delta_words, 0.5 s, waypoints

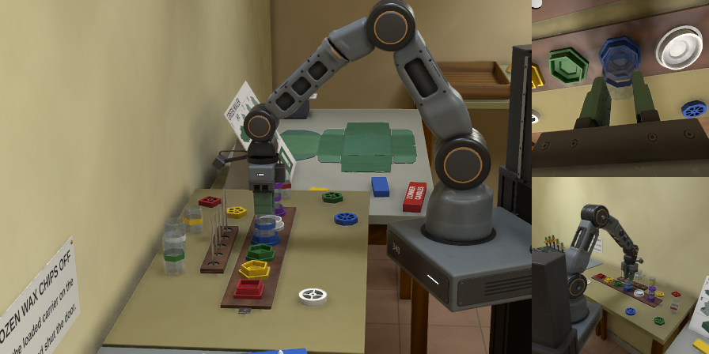R -22 665 1825, 0 100 0, 12 0 99, 28. Base. Camera 758, -1 31 95, 100 3 0

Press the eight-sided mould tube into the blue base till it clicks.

R down 19 tipaway 0 close 1
